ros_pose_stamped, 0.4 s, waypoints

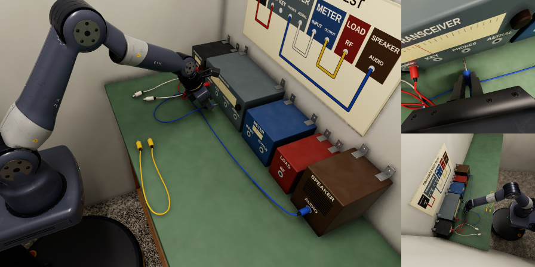R 673 125 60, 47 0 -88, 1 -100 0, 16. Base. Camera 293 -584 730, 31 62 -72, 91 -41 4
pose: {position: {x: 0.6729, y: 0.1248, z: 0.0597}, orientation: {x: 0.970, y: 0.005, z: 0.244, w: 0.001}}
gripper: {position: 0.0156}
base: {forward: 0.0000, left: 0.0000, turn_left: 0.000}

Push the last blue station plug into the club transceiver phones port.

pose: {position: {x: 0.6814, y: 0.1145, z: 0.0597}, orientation: {x: 0.970, y: 0.004, z: 0.244, w: 0.001}}
gripper: {position: 0.0000}
base: {forward: 0.0006, left: -0.0001, turn_left: 0.001}
